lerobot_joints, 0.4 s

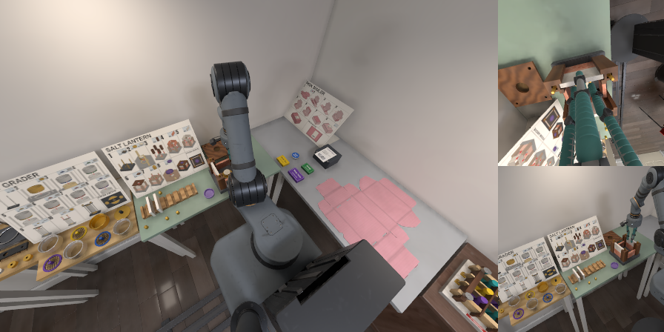R joints -3 21 30 121 -8 32 35, 523 -93 139, 1 0 -100, -87 -49 -1, 30. Torso joints 875. Base. Camera 3 130 839, 50 -31 -81, -52 -85 0
{"j1.pos": -2.9, "j2.pos": 21.1, "j3.pos": 30.3, "j4.pos": 121.0, "j5.pos": -8.4, "j6.pos": 32.3, "j7.pos": 34.5, "grip.pos": 23, "t1.pos": 874.7, "forward.pos": 0.0, "left.pos": 0.0, "turn_left.pos": 0.0}

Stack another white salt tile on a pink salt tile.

{"j1.pos": -10.6, "j2.pos": 18.8, "j3.pos": 26.4, "j4.pos": 120.7, "j5.pos": -10.5, "j6.pos": 38.0, "j7.pos": 43.4, "grip.pos": 26, "t1.pos": 874.6, "forward.pos": 0.0, "left.pos": 0.0, "turn_left.pos": 0.0}
